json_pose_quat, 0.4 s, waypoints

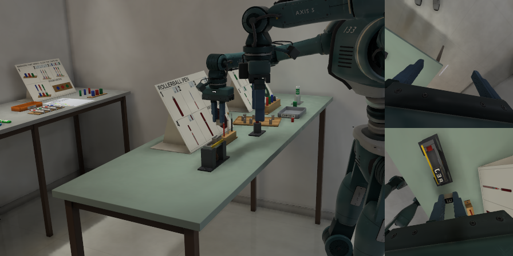R 528 -119 150, -1 0 -100, 87 -50 -1, 19. L 419 407 306, 0 0 -100, 0 100 0, 110. Base. Camera 487 1412 543, 9 -96 -27, -100 -8 -4
{"right": {"position": [0.528, -0.119, 0.150], "rotation": [0.002, -0.865, -0.502, 0.003], "gripper": 0.019}, "left": {"position": [0.419, 0.407, 0.306], "rotation": [0.000, -0.001, 1.000, 0.000], "gripper": 0.110}, "base": [0.000, 0.000, 0.000]}

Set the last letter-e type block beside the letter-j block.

{"right": {"position": [0.547, -0.050, 0.133], "rotation": [0.001, -0.840, -0.543, 0.002], "gripper": 0.000}}
